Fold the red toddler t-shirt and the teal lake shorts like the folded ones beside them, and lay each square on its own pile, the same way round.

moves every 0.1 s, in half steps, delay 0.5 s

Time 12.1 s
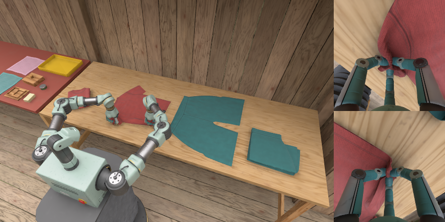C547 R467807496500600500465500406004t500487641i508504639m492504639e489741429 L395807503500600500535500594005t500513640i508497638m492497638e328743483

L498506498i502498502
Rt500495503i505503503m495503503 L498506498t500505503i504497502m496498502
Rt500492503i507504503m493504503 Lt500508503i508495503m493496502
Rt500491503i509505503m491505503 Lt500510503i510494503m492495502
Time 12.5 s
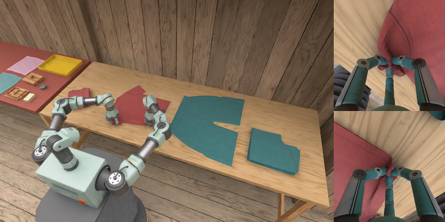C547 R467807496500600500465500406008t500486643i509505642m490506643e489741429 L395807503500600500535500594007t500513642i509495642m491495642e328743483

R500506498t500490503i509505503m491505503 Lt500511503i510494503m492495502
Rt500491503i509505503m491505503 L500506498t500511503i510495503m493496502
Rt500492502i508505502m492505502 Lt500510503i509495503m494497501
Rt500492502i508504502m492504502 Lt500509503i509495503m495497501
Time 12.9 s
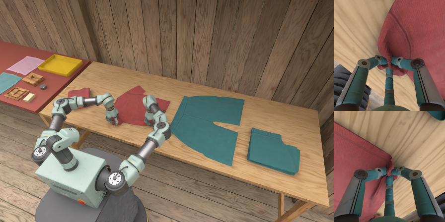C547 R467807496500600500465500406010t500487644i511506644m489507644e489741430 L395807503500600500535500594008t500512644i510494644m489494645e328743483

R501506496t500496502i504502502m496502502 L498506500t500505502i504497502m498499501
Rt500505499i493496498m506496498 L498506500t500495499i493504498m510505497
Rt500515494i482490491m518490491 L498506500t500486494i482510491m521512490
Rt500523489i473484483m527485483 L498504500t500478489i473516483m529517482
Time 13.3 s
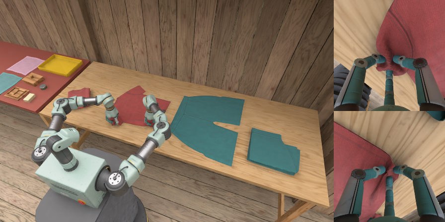C547 R467806496500600500465500406022t500480645i516510645m484510645e489741430 L395807503500600500535500593023t500519645i516491645m482490646e328743483

Rt500521489i475486483m525486483 Lt500480489i475514482m525515482
Rt500514493i483490489m518490488 L499498496t500486493i481510487m518510487
R499500496t500512494i485491490m516491490 L499500496t500487494i483509489m517509489
Rt500511495i486492492m515492491 L499502496t500489495i484508491m515508491
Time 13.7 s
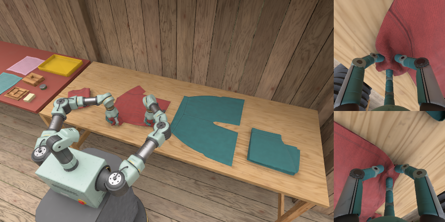C547 R467806496500600500465500406028t500478646i519511646m481511646e489740429 L395806503500600500536500593028t500522646i519489646m480488647e328742483

R498504498t500509496i488494493m512493493 L500504498t500490495i485508491m514507491
Rt500507497i491495495m510495495 Lt500491496i487507493m512506493
Rt500505498i493496497m508496497 Lt500493498i490505495m510505495
Rt500503499i496498498m505497498 Lt500495499i492504497m507504497
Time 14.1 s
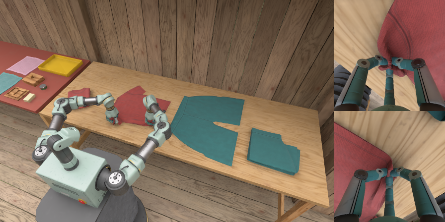C547 R467807496500600500465500406003t500489642i507504641m492505641e489741429 L395807503500600500535500593004t500512642i509496641m492496641e328743483

R500506498t500505498i494497497m506497497 L500506498t500493498i490505495m510505495
Rt500510496i488494493m513493493 Lt500489494i484509490m515508490
Rt500513494i485491490m516491490 Lt500486492i481511487m519510487
Rt500520488i477487482m524486481 Lt500481488i475514481m524514481
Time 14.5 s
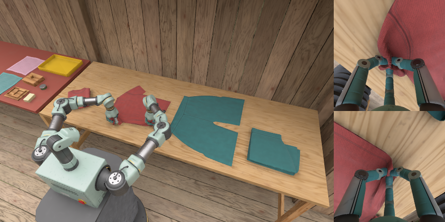C547 R467807496501600500465500407004t500488643i508504642m492505642e489741429 L395807503500600500535500594005t500512643i509495642m492496642e328743483

R499506496t500521487i475486480m525485479 L499506496t500480487i474515479m525514479
Rm526485479 L499504496m526515479
Lt500479487
Ri475485479
R499504496
L498506498
hold
Rt500521486
L498504498
hold
R498506498
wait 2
R499500496 L499500496
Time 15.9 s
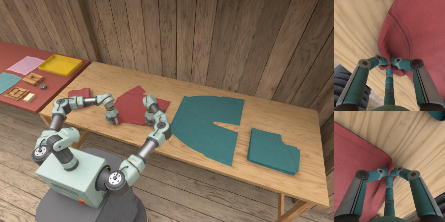C547 R467807496501600500465500407002t500490643i507504643m492505643e489741429 L395807503500600500535500593004t500511643i509496643m492496643e328743483

R499496494 L499494494
R497490492 L497486492
R496482487 L495480489
R494478483 L494476485
R493480481 L493478481i473515478
R492484475 L492482475m526515478
R488490470 L488486470
R487492464 L487488466
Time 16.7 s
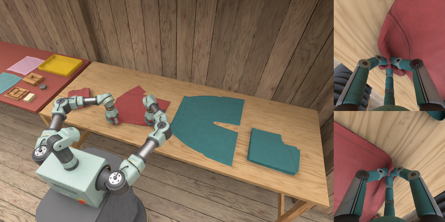C547 R467806496500600500465500406002t500490643i507504643m492505643e490740429 L395806503500600500535500594004t500511643i509496643m492496643e328742483

R486492460 L485488462
R486492460500500502500 L484490459
R486494460 L484492459
R485496462 L486494460
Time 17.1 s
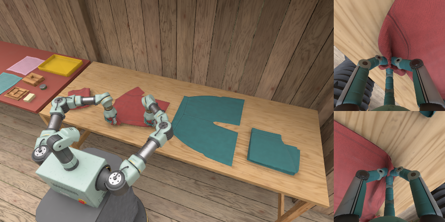C547 R466803492501600500465500406002t500490643i507504643m492505643e492738427 L394803499500600500535500594004t500511643i508496643m492496643e326740483

R485496462 L487494462
R485496462 L487496462
R485496462 L485496462
R485496462 L485496462
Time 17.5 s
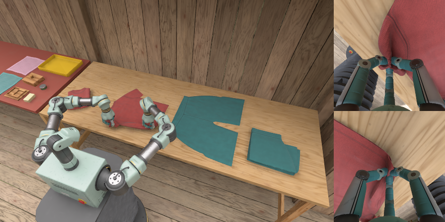C547 R463802485500600500465500407002t500490643i507504643m492505643e496737424 L391801492500600500535500593004t500511643i508496643m492496643e322739482

R485496462 L485496462
R485496462 L485496462
R485498462 L485496462
R486498460 L485496462
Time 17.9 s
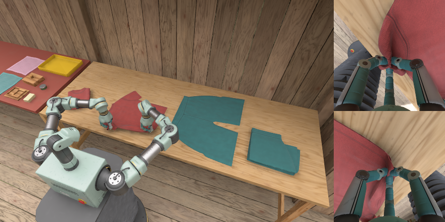C547 R461802479500600500465500406002t500490643i507504643m492505643e500737421 L389801486500600500535500593004t500511643i508496643m492496643e319739482

R486498460 L483496461
R486496460 L483496461
R485498462 L486496460
R487498464 L487498462
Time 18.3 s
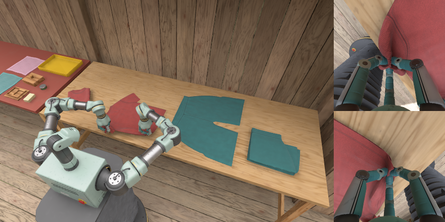C547 R458802472500600500465500407002t500490643i507504643m492505643e503737418 L386800479500600500535500594004t500511643i508496643m492496643e316740481

R489498466 L487498466
R490496472 L490498472
R491498478 L491496478
R494498487
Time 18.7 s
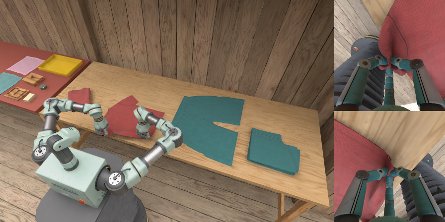C547 R455802465500600500465500406002t500490643i507504643m492505643e505738415 L383800472500600500535500594004t500511643i508496643m492496643e314740481

L497498493
hold
hold
hold
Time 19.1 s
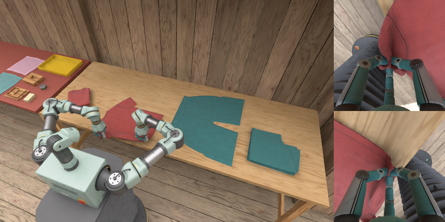C547 R453802459500600500465500406002t500490643i507504643m492505643e507738414 L381800466500600500535500594004t500511643i508496643m492496643e313741480

R500496498 L500490502
R500494500498500500500 L501484504498500502500
R500490502496500501500 L505476511
R499488504494500501500 L506472513496500501500
R501488506494500501500 L508468517496500501500
R503488507493500503500 L507466521496500501500
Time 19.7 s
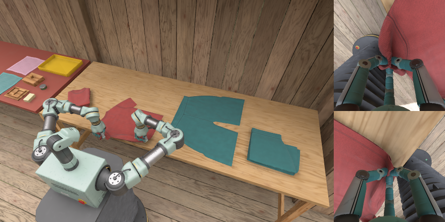C547 R453802458500600500465499407002t500490643i507504643m492505643e507738413 L381800465500600500535500594004t500511643i508496643m492496643e313741480

R503488507493500503500 L509466522496500501500
R503488507493500503500 L509468523496500501500
R503488508492500503500 L510472526494500501500
R503490508492500503500 L510476528493500503500
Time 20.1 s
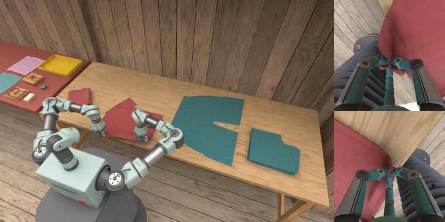C547 R453801459499600497464497407002t500490643i507504643m492505643e506738414 L382797467499600498535502594004t500511643i508496643m492496643e313739480

R503490508490498503500 L512478530493500503500
R503490508489498505500 L512480532492500503500
R505490511489500505500 L514480532492500503500
R505490511489502505500m526485478 L513482534492500503500
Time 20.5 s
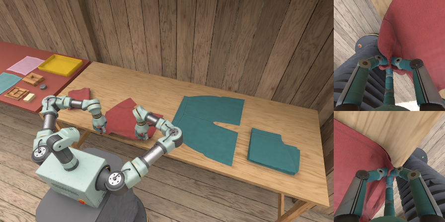C547 R453799460497600493465492407002t500490643i507504643m492505643e505736415 L383791471498600495535505593003t500511643i508496643m492496643e314735480

R505492511489500505500 L513484534491500505500
R505494511489500505500 L513488534492500503500
R505496511489500505500 L513490534493500503500
R505496511489500505500 L513494534493500503500
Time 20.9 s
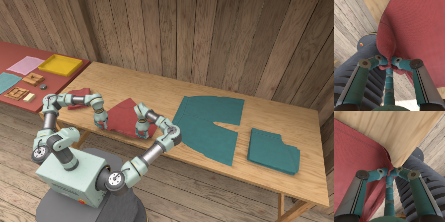C547 R454797462495599486466486407002t500490643i507504643m492505643e503735417 L385787477497599490535511593003t500511643i508496643m492496643e317732481

R505496511490500503500 L514496532492500503500
R505498511490500503500 L512500532491500505500
R504498513489500505500 L512502530491500505500
R504498513489500505500 L512502530492500503500
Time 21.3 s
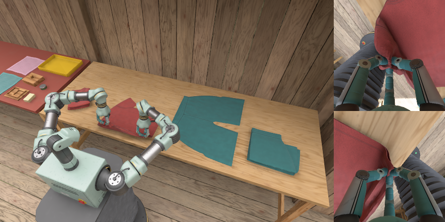C547 R455796464492597479466478409002t500490643i507504643m492505643e501734419 L388784484494599484535517592003t500511643i508496643m492496643e322729481

R506498513489500505500 L512504530492500503500
R505498511490500503500 L512504530492500503500
R505498511492500503500 L510506528492500503500
R503498508492500503500 L509506523493500503500
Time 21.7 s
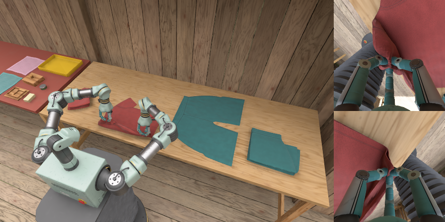C547 R456796466490596472466471411002t500490643i507504643m492505643e498734422 L390784490492597479535523591003t500511643i508496643m492496643e327728482

R503498507493500503500 L507508519495500503500
R503500505 L506506513495500503500
R502500502498500502500
L500500500
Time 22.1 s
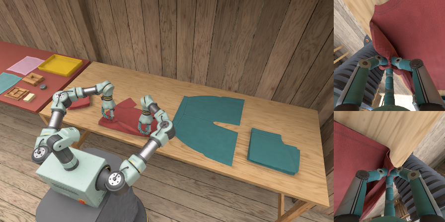C547 R457796469487593465467463413002t500490643i507504643m493505643e494733425 L392785496490596473534529589003t500511643i508496643m492496643e334727482

hold
L498498498
hold
hold
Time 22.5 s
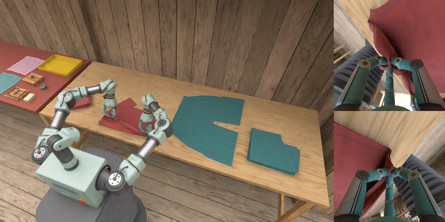C547 R457796471486591461468459415002t500490643i507504643m493505643e491733428 L394787500488594469533534588003t500511643i508496643m492496643e340728482

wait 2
R499496496 L499498496 B501500500
R497496492 L497498492 B502500500
R495498489 L495498489 B504500500
R496498487 L494498487 B506500500
R494498485 L494498485 B507500500
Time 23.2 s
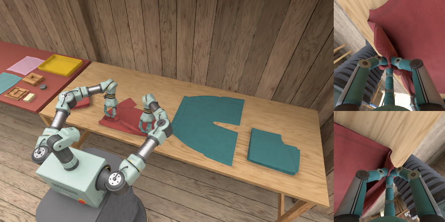C547 R458797471485591461468458415002t500490643i507504643m493505643e491734428 L394787501488594468533534588003t500511643i508496643m492496643e341728482

R493498481 L493498481 B508500500
R491498477 L492498475 B510500499
R490498472 L490496472 B511501499
R490498472 L488498472 B512501499
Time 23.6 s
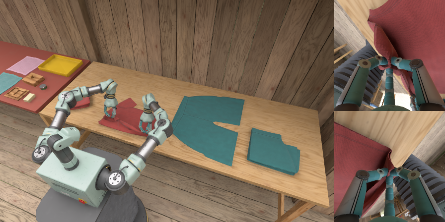C547 R458796471485591461468458415002t500490643i507504643m493505643e491734428 L394787500488594468533534588003t500511643i508496643m492496643e341728483

R486498470 L486498470498498500500 B513500500
R486496468 L487498466 B514500500
R489498464498498500500 L487498464 B515500499
R487498464 L487496464 B516500499
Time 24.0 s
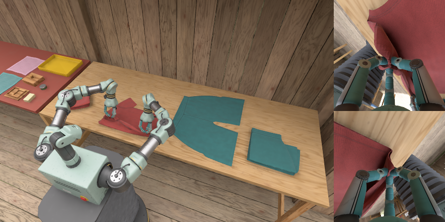C547 R458796471485591461468458415002t500490643i507504643m493505643e495734430 L394787501488594468533534588003t500511643i508496643m492496643e339728486

R485498463 L485496463 B516500499
R485498463 L485498462 B516501500
R485496462 L484498459 B516501499
R485496462 L483498461 B517500499
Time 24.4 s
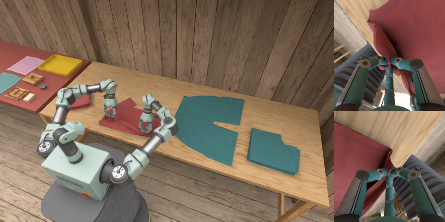C547 R457796472485591461468458415002t500490643i507504643m493505643e500735433 L394787501488594468533535588003t500511643i508496643m492496643e336729492

R485498462 L485496462 B517500499
R487498462 L487498462 B516501500
R487498464 L487498462 B515501500
R485496463 L483498463 B515500499
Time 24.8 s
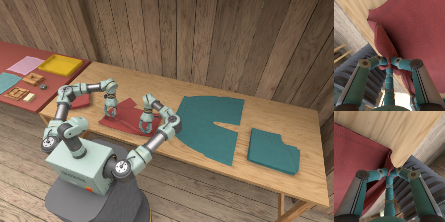C547 R458797472486591460468458415002t500490643i507504643m493505643e505735436 L394787501488594468533535588003t500511643i508496643m492496643e334730498

R485496465 L485496465 B515500499
R488498468 L488498468 B514500499
R490498470 L490498470 B513500500
R490498472 L490498472 B512500500
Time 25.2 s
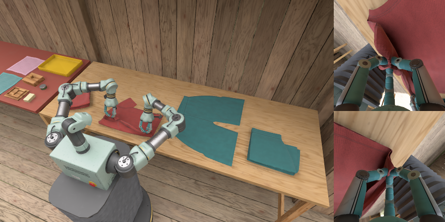C547 R458797472486591460468458415002t500490643i507504643m493505643e510737440 L394787501488594468533535588003t500511643i508496643m492496643e332731505

R490498474 L490496474 B510501500
R491498477 L491498477 B509501499
R491498480 L491498478 B508500499
R494498483 L494498483 B506500500
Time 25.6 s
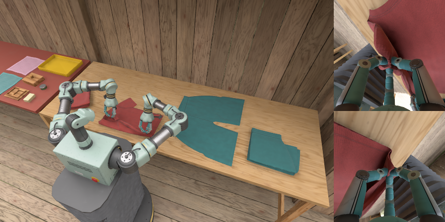C547 R458796471485591460468458415002t500490643i507504643m493505643e515738444 L394787501488594468533535588003t500511643i508496643m492496643e332732511

R496498487 L496496487 B504500500
R497496490 L495496489 B503500500
R497496493
hold
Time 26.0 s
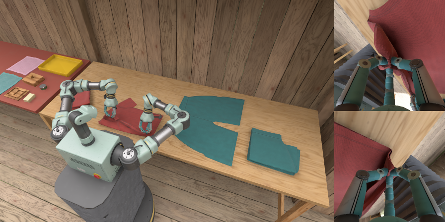C547 R457796471485591460468458415002t500490643i507504643m493505643e518739447 L394787501488594468533535588003t500511643i508496643m492496643e331733515

hold
hold
R500500498498500502500 L502502502498500502500
R500502500496500501500 L503506507496500501500
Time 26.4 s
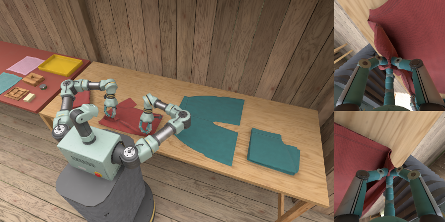C547 R457796471485591460468458415002t500490643i507504643m493505643e519739448 L394787500488594468533535588003t500511643i508496643m492496643e331733517

R502506500492500503500 L506512513492500503500
R502508500489500505500 L508516517489500505500
R502510500487500504500t500521487 L507520519487500504500
R500510498487500504500 L508520517487500504500
R500508498489500505500 L508520515487500504500
